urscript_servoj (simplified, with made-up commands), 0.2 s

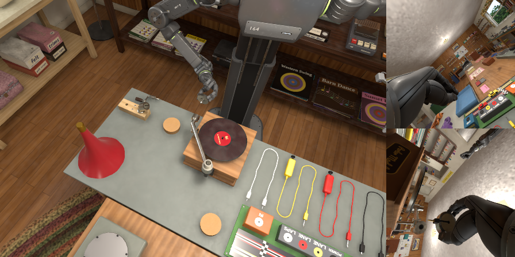R joints -25 55 -52 117 -120 -68 72, 302 -207 201, 95 -30 -3, 27 81 52, 42, tips 13 12 104, 20 66 105, 6 66 105, -9 36 47, -18 35 43. L joints 72 105 -88 130 0 -10 87, 461 356 390, 59 -16 -79, -76 21 -61, 0, tips 12 -34 104, 19 -40 105, 5 -41 105, -8 -34 51, -18 -34 46. Torso joints 849. Base. Camera 934 -159 989, -52 -7 -85, -18 98 3
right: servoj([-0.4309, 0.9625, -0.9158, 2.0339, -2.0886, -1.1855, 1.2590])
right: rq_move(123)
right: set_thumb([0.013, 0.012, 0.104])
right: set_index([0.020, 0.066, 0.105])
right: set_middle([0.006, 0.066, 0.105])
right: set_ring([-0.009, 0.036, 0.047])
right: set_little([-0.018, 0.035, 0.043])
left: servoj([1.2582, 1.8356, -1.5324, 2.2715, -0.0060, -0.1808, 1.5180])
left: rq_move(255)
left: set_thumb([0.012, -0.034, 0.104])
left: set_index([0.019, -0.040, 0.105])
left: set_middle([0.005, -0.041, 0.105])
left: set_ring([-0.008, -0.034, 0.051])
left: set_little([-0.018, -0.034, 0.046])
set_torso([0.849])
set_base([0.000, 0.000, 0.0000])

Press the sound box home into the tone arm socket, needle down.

right: servoj([-0.4305, 0.9605, -0.9165, 2.0361, -2.0888, -1.1830, 1.2550])
right: rq_move(171)
right: set_thumb([0.015, 0.040, 0.097])
right: set_index([0.019, 0.052, 0.102])
right: set_middle([0.005, 0.052, 0.101])
left: servoj([1.2627, 1.8370, -1.5374, 2.2677, -0.0091, -0.1763, 1.5203])
left: set_thumb([0.012, -0.039, 0.102])
left: set_index([0.020, -0.040, 0.104])
left: set_middle([0.005, -0.039, 0.104])
left: set_ring([-0.008, -0.035, 0.051])
left: set_little([-0.017, -0.034, 0.046])
